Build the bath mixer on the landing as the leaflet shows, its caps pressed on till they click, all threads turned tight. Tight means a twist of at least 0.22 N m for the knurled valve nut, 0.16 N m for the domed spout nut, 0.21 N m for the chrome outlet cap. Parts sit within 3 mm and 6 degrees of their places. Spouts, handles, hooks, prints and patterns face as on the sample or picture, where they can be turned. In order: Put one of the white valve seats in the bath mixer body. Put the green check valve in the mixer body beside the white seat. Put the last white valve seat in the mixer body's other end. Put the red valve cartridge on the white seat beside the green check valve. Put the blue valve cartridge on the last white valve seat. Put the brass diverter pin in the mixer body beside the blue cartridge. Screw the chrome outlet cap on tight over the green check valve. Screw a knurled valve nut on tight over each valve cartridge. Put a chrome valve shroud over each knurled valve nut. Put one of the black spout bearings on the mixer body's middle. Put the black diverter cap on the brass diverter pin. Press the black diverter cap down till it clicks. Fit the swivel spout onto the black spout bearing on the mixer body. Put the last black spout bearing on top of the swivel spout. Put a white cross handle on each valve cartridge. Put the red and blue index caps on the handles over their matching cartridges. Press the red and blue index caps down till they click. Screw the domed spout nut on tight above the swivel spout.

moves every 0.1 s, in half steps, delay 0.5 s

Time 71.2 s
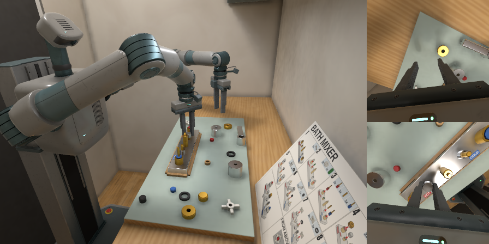C525 R500621477500600500406500465029e471519404 L543612528500600500535500406060e483549588

R498502498500652500500e464458562
R498502498500648500500e473470551
R498502498500644500500e480480538
R498500498500642500500e492494521
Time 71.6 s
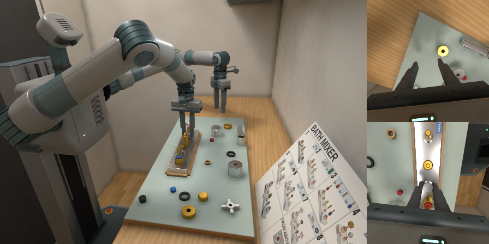C525 R500621477500600500410500543029e467512410 L543612528500600500535500406060e483549588

R498500498500640500500e499500510
R498500498500640500500e502506504
R498500498500640500500e506508499
R498500498502640500500e504506502
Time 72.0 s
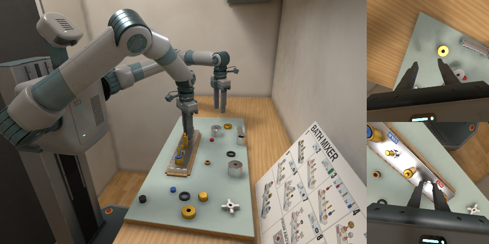C525 R500621477500600500467500595029e461505418 L543612528500600500535500406060e483549588

R498500498502640500500e504506502
R498500498502640500500e504506502
R498500498500634500500e504508502
R498500498500600500500
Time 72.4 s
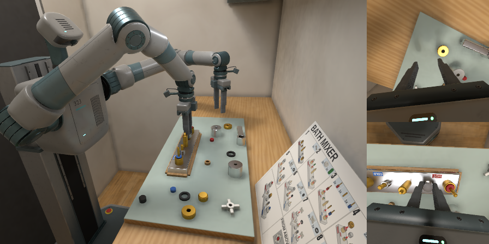C525 R500621477500600500540500592029e460503420 L543612528500600500535500406060e483549588

hold
hold
hold
hold
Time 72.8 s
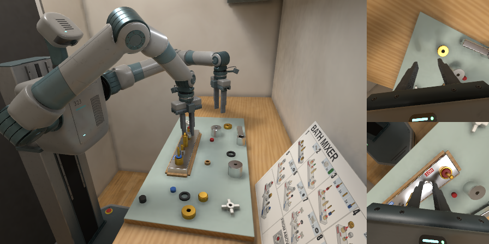C525 R500621477500600500587500550029e460503420 L543612528500600500535500406060e483549588

hold
R498500498500500498510
R498500498500500498509
hold
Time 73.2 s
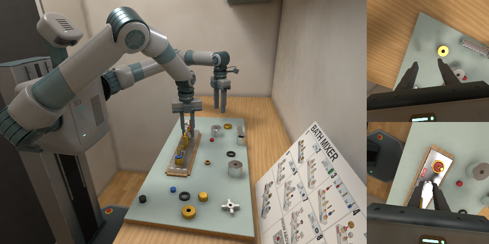C525 R500621477500600500600500509029e460503421 L543612528500600500535500406060e483549588

hold
R496498498500492500500e513514489
R496498498500454502500e539544450
R498498498500412500500e555566426
